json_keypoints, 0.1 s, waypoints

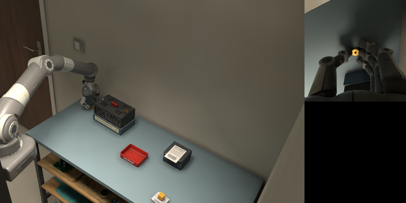R 788 15 25, 2 -1 -100, 82 -57 2, 18, tips 0 -21 176, 30 16 177, 0 20 178, -30 15 177. Base. Camera -629 -861 1272, 77 25 -58, 37 -93 9
{"arm": {"points": [785.8, 16.0, 145.1, 772.2, 25.5, 24.7, 803.3, 3.9, 25.5], "thumb": [0.0, -20.8, 176.5], "index": [30.3, 15.7, 176.9], "middle": [0.0, 20.4, 178.3], "ring": [-30.3, 15.4, 177.0]}, "base": [0.0, 0.0, 0.000]}

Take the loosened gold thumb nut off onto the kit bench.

{"arm": {"points": [785.4, 15.6, 145.4, 771.2, 25.7, 25.0, 804.1, 3.1, 25.8], "thumb": [0.0, -22.3, 176.5], "index": [30.3, 16.8, 176.9], "middle": [0.0, 22.0, 178.3], "ring": [-30.3, 16.5, 177.0]}, "base": [0.0, 0.0, -0.001]}
